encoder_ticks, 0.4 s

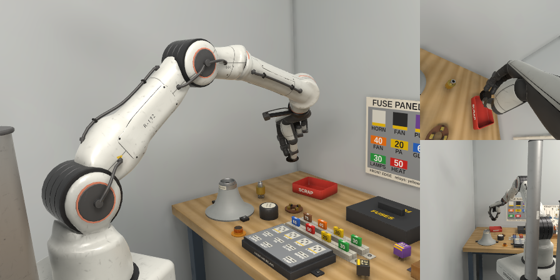R joints 23 46 65 37 52 -103, 846 -179 167, 24 -4 -97, 81 55 17, 18, tips 21 46 176, 34 85 178, 8 87 177, -14 60 81, -31 59 74. Torso joints 562. Base. Camera -452 -544 536, 86 45 -22, 44 -89 -7
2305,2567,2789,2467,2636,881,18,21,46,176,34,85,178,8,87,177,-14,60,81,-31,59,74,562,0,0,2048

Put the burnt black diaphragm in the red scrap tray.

2343,2755,2523,2478,2723,796,3,21,52,175,33,82,178,8,85,176,-14,60,81,-31,59,74,561,0,0,2048
